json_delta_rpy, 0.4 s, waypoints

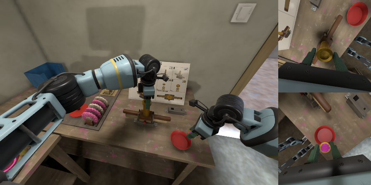R 478 -173 921, 13 23 -97, 86 -51 0, 35. L 580 45 981, 0 0 -100, -98 -22 0, 56. Base. Camera 177 15 1369, 77 14 -63, 18 -98 0

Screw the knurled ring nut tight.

{"right": {"position": {"x": 0.0, "y": 0.0, "z": 0.2}, "grip": 0.20}, "left": {"position": {"x": -0.6, "y": -0.4, "z": 0.1}, "rotation": {"roll": 0.2, "pitch": 0.5, "yaw": 51.0}}}
